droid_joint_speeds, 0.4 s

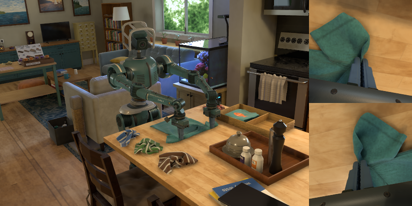R joints 85 5 -99 30 95 -78 -66, 649 -133 24, 5 1 -100, -100 -1 -5, 3. L joints 84 6 -97 31 93 -78 -65, 647 132 18, 5 -1 -100, 100 0 5, 3. Torso joints 460. Base. Camera 1938 -1211 843, -77 54 -33, 58 81 -5

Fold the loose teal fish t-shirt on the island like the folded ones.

[-0.01, -0.07, 0.00, -0.15, 0.00, -0.02, -0.08, 0.69, -0.01, -0.02, 0.00, -0.04, 0.00, 0.00, -0.03, 0.69, 0.000, 0.000, 0.000, 0.000]
